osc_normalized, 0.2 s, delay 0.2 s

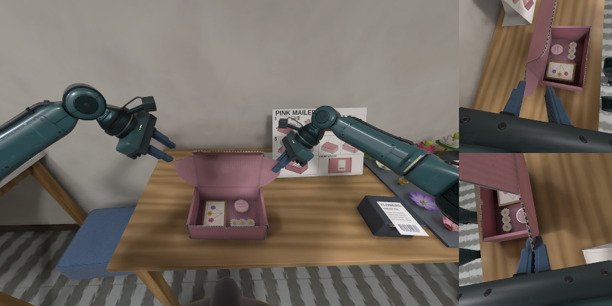R 547 -163 174, 0 53 -85, 100 0 0, 2. L 507 161 274, 31 -52 -80, -93 1 -36, 34. Base. Camera 116 -1 558, 80 -1 -60, -2 -100 0

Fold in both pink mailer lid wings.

[0.000, 0.000, 0.000, 0.000, 0.000, 0.000, 1.00, 0.084, -0.056, -0.246, -0.008, 0.167, -0.002, 0.38, 0.000, 0.000, 0.000]
